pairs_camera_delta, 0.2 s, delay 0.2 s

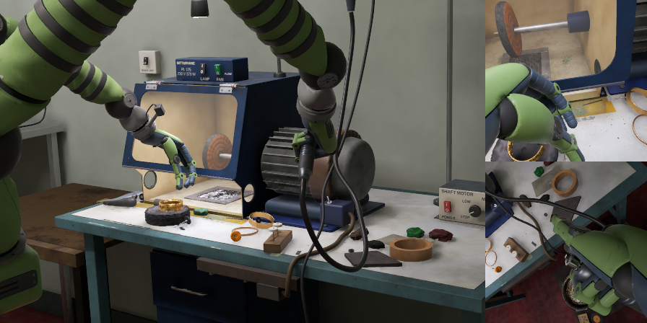R 71 -5 1484, -63 45 64, 76 54 36, 0, tips 73 113 91, 22 34 57, 5 35 55. L -148 52 2014, 36 93 -9, -49 10 -87, 29, tips 15 -20 147, 23 -64 144, 6 -63 144. Camera 565, -4 -98 -20

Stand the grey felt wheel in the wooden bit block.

R: position x=+7 y=-1 z=-7 rotation rx=+0.0 ry=+0.0 rz=+0.1 thumb thumb_x=+1 thumb_y=-1 thumb_z=+0 index index_x=+0 index_y=+8 index_z=-1 middle middle_x=+0 middle_y=+2 middle_z=-1 | L: position x=+4 y=+22 z=+13 rotation rx=+11.6 ry=+12.9 rz=+9.8 grip=+1 thumb thumb_x=+0 thumb_y=+1 thumb_z=+0 index index_x=+0 index_y=+1 index_z=+0 middle middle_x=+0 middle_y=-1 middle_z=-1
